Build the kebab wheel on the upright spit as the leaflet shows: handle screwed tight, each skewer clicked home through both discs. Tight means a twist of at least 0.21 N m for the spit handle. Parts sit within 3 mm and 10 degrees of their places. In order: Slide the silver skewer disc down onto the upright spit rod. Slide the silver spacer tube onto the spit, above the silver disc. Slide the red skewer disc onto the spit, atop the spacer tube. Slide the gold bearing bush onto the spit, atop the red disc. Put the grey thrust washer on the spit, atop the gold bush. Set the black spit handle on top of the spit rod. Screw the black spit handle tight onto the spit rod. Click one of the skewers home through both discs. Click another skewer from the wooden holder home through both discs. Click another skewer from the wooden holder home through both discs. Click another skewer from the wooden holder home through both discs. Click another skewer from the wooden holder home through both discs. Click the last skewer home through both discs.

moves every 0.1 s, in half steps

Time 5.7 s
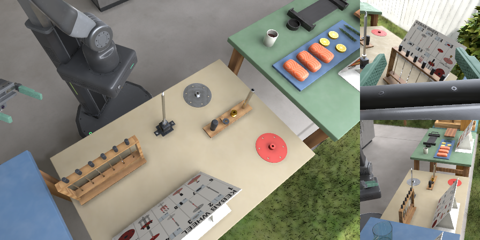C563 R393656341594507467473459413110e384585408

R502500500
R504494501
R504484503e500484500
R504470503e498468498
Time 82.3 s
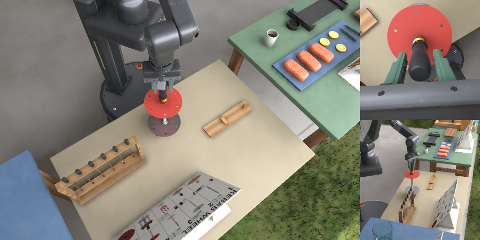C563 R491671368500600500401500483041e474558442

hold
hold
R500498502
R500498502500500500460
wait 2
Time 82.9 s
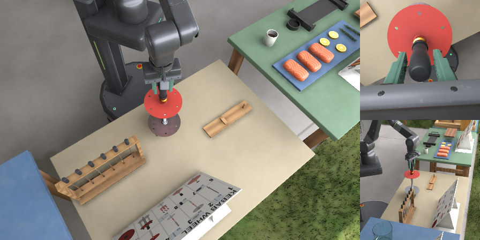C563 R491671368500600500402500478041e474558442

hold
hold
hold
R500498502498526500500
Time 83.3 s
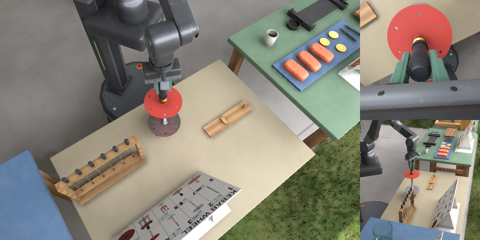C563 R491671368500600500402500478029e474558442

R500498502498570500500
R500498502498600500500
R500498502498608500500
R500498502498608500500
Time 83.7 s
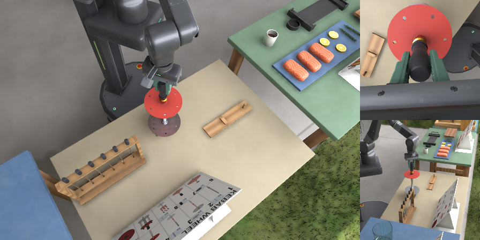C563 R491671368500600500410500543029e474558442

R498498502498608500500
R498498502498610500500
R500498502498610502500
R500498502498608502500
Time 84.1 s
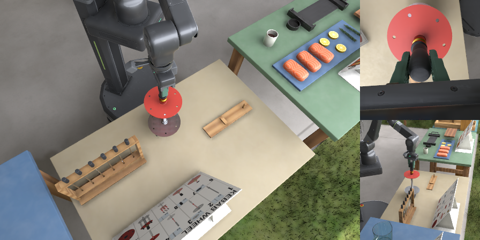C563 R491671368500600500471500596029e474558442

R500498502498608502500
R498498502498610500500
R498498502500610502500
R498498502500608502500
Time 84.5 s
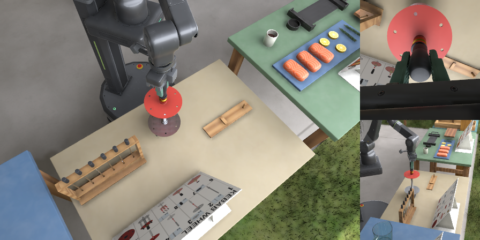C563 R491671368500600500542500591029e474558442

R500498502500608502500
R499498504498610502500
R497498504500610502500
R498498502500608502500
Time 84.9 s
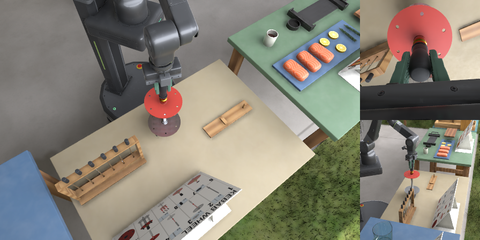C563 R491671369500600500595500530029e474558442

R498498502500608502500
R499498504500608502500
R497498504500610502500
R497498504500610502500
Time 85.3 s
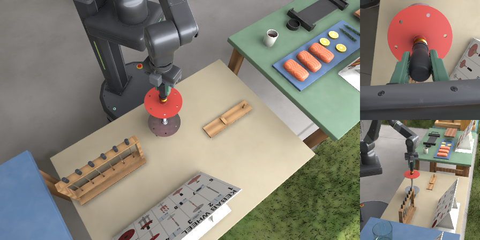C563 R491671368500600500581500441029e474558442

R498498502500610500500
R500498502500608500500
R499498504500608502500
R499498504500610502500
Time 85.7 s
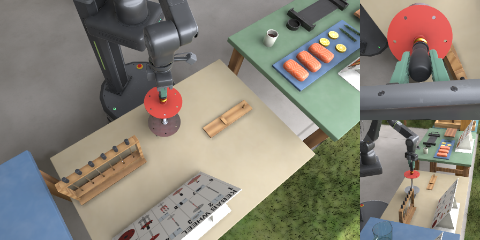C563 R491671368500600500511500401029e474558442

R497498504500610500500
R498500502500608500500
R500500502500608500500
R500500502500584500500
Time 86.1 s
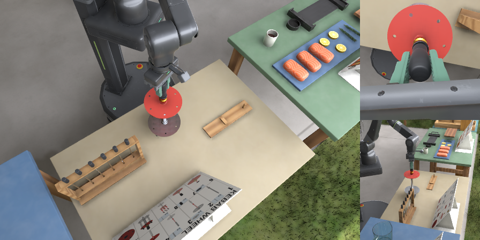C563 R491671368500600500434500425029e474558442

R499498504500540500500
hold
hold
R500498502500500500500
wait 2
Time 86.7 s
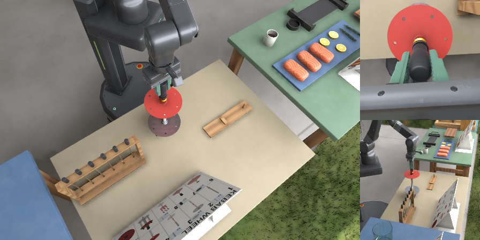C563 R491671368500600500422500438029e474558442

R500498502500500500512
hold
hold
hold
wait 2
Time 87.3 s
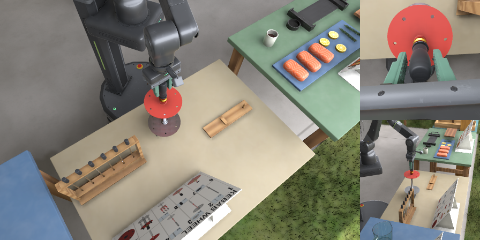C563 R491671368500600500422500438041e474558442

R499500504500476500500
R499500504500432500500
R500498502500400500500
R500498502500392500500
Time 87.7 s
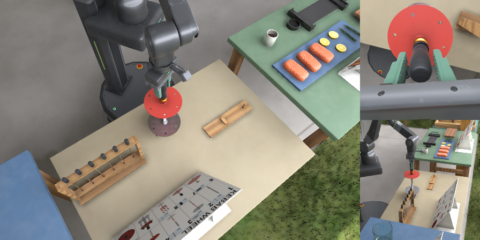C563 R491671368500600500456500410041e474558442

R500498502500392500500
R498498502500390500500
R498498502500390500500
R499498504502392500500
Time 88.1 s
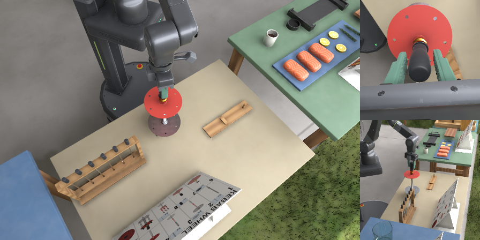C563 R491671368500600499537500407041e474558442

R499498504502392500500
R500500502500390500500
R500500502500390500500
R500498502500392500500
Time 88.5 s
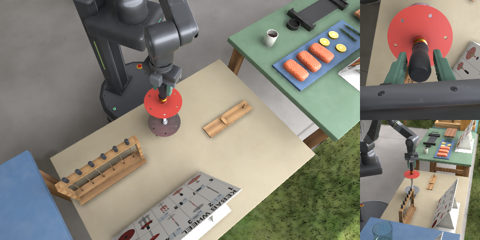C563 R491671368500600500594500465041e474558442

R500498502500392500500
R500498502500390500500
R499498504500390500500
R499498504500392500500
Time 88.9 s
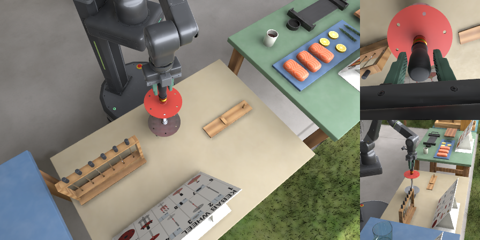C563 R491671368500600500589500546041e474558442

R500498502500392500500
R500498502500390500500
R498500502500390500500
R498500502500392500500
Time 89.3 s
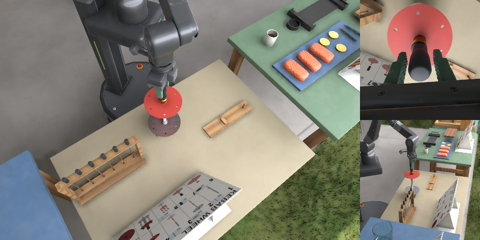C563 R491671368500600500525500597041e474558442

R500498502500392502500
R499498504500390502500
R499498504500390500500
R500498502500392500500
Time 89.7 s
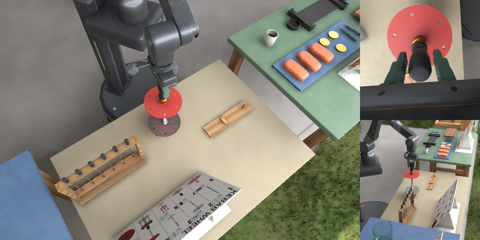C563 R491671369500600500445500584041e474558442

R500498502500392500500
R500498502500390500500
R500498502500390500500
R500498502500392500500
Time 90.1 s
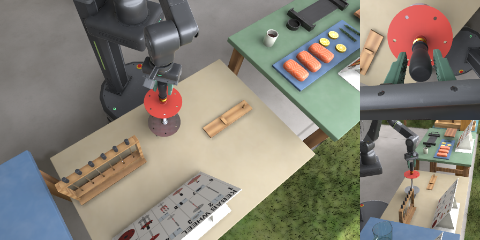C563 R491671368500600500401500516041e474558442

R500498502500416500500
R499500504500460500500
hold
R498498502
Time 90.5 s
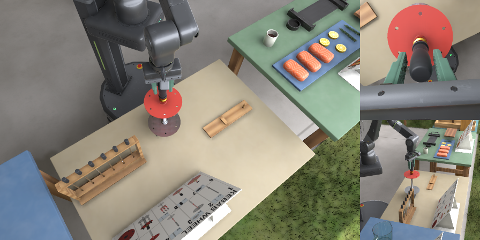C563 R491671369500600500403500478041e474558442

hold
R500498502500500500460
hold
hold
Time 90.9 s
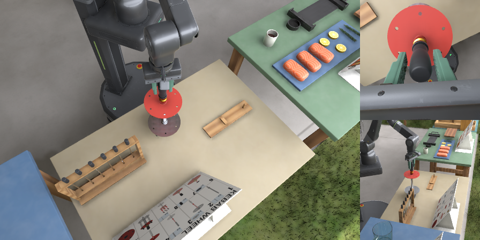C563 R491671368500600500403500478041e474558442

hold
hold
hold
R500498502500526500500
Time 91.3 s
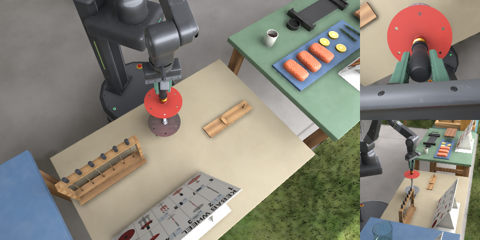C563 R491671368500600500402500480029e474558442

R500498502500570500500
R499498504500598500500
R499498504498608500500
R499498504498608500500
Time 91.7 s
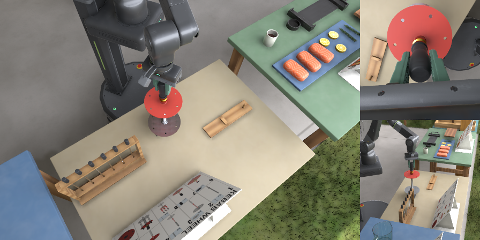C563 R491671369500600500414500551029e474558442

R500498502500608500500
R498500500500610500500
R498500502498610500500
R500500502498608500500
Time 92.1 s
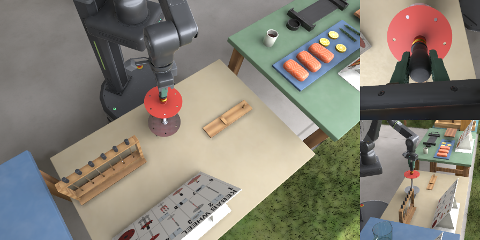C563 R491671368500600500480500598029e474558442

R500500502498608500500
R500500502498610502500
R500500502498610502500
R500500502498608502500
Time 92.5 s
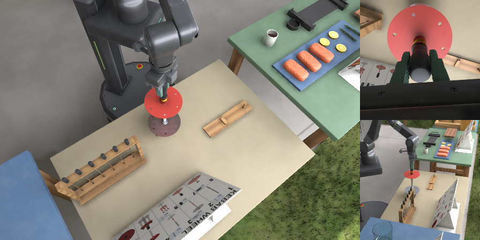C563 R491671368500600500559500581029e474558442

R498500502498608502500
R498500502498610502500
R498500502498610502500
R500500502500608502500
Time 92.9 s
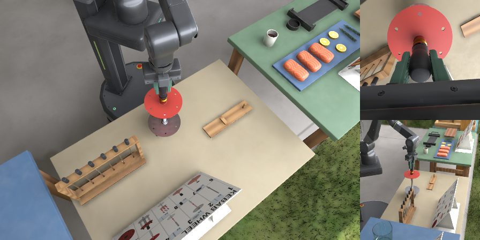C563 R491671368500600500599500511029e474558442

R500500502500608502500
R497500504500610502500
R497500504500610502500
R497500504500608502500
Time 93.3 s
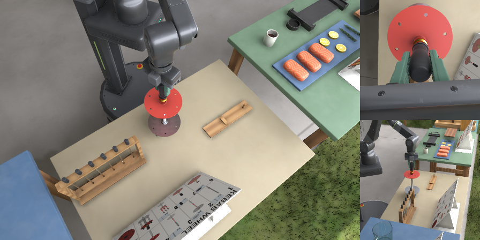C563 R491671368500600500575500433029e474558442

R499500504500608502500
R499500504500610502500
R497500504500610502500
R497500504500608502500
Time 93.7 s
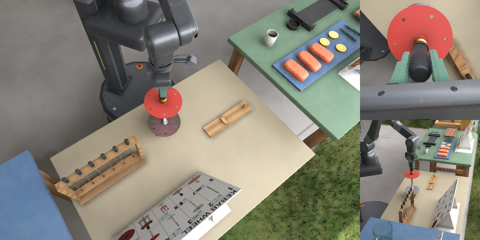C563 R491671368500600500501500400029e474558442

R500500502500608500500
R500500502500610500500
R500500502500610500500
R499500504500584500500
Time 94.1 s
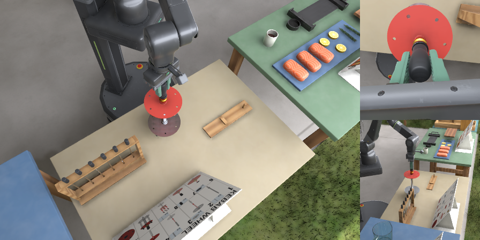C563 R491671368500600500428500430029e474558442

R499500504500540500500
hold
hold
R500500502500500500512
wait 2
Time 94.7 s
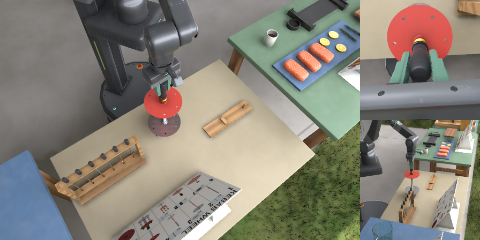C563 R491671368500600500422500438029e474558442

hold
hold
hold
R500498502500492500500
R500498502500454500500
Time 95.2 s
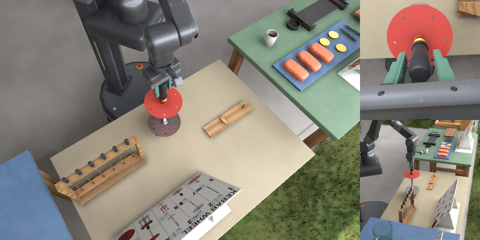C563 R491671368500600500423500436041e474558442

R500498502500412500500
R499498504500394500500
R499498504500392500500
R500498502500392500500
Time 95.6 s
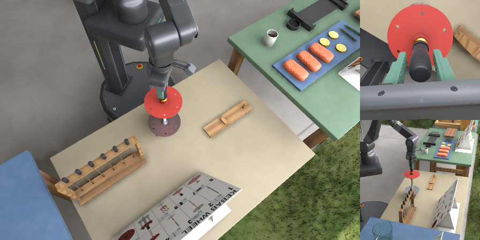C563 R491671368500600500476500403041e474558442

R500498502500390500500
R500498502500390500500
R500498502500392500500
R498498502500392500500
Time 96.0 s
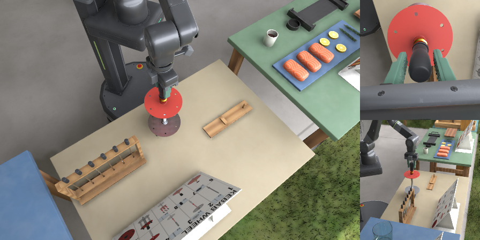C563 R491671368500600500564500423041e474558442

R497500504500392500500
R499500504502392500500
R500498502502390500500
R500498502500390500500
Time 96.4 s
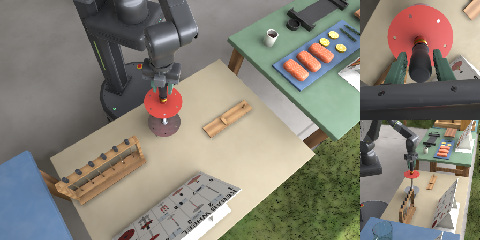C563 R491671368500600500600500496041e474558442

R500498502500392500500
R500498502500392500500
R500498502500390500500
R499498504500390500500
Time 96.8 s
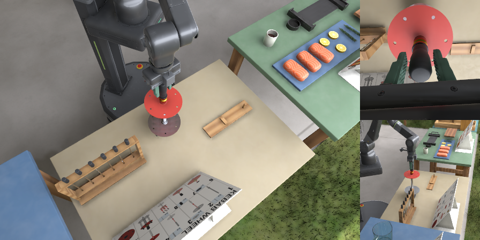C563 R491671368500600500570500571041e474558442

R499498504500392500500
R500500502500392500500
R500500502500392500500
R500498502500390500500
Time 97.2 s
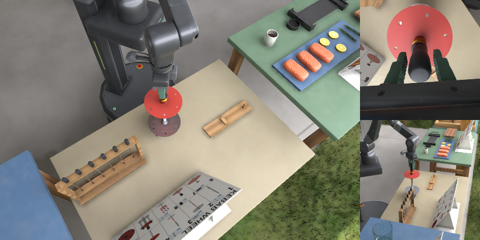C563 R491671368500600500505500600041e474558442

R500498502500390500500
R500498502500392500500
R498498502500392500500
R497498504500392500500
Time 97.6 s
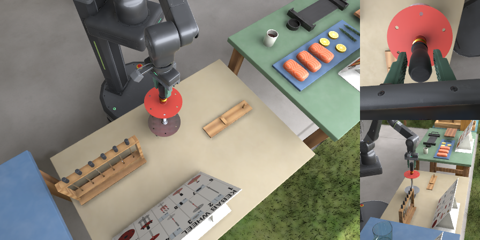C563 R491671368499600500422500563041e474558442

R499498504500392500500
R500498502500390500500
R500498502500398500500
R500500502500438500500
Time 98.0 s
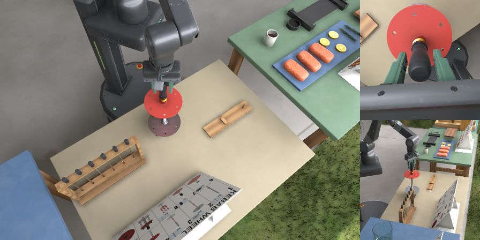C563 R491671368499600500400499496041e474558442

R500498502500478500500
hold
hold
R499500504500502500460
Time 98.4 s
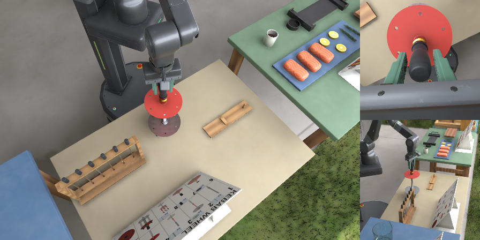C563 R491671368499600500403499478041e474558442

hold
hold
hold
hold
